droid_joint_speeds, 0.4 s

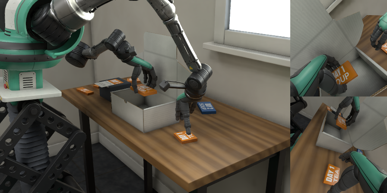R joints -37 134 -18 98 -153 -42 -134, 392 -395 837, 0 1 -100, 40 92 0, 96, tips 15 -12 123, 21 106 124, 4 106 125, -13 107 122, -28 104 102. L joints 55 -4 -74 100 11 -105 74, 385 -164 905, 0 0 -100, -100 7 0, 53, tips 15 -11 124, 21 -79 125, 4 -79 125, -12 -78 122, -28 -75 109. Torso joints 265. Base. Camera -264 -1186 1298, 51 79 -33, 84 -55 -2

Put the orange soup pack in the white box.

[-0.26, -0.08, 0.16, -0.14, 0.02, 0.03, -0.07, 0.03, 0.000, 0.012, 0.002, 0.000, -0.012, 0.002, 0.000, -0.012, 0.000, 0.000, -0.012, 0.000, 0.000, -0.007, 0.005, 0.08, 0.10, -0.26, -0.10, 0.11, 0.23, 0.23, 0.61, 0.000, 0.000, 0.000, 0.000, 0.000, 0.000, 0.000, 0.000, 0.000, 0.000, 0.000, 0.000, 0.000, 0.000, 0.000, 0.001, 0.000, 0.000, 0.000]
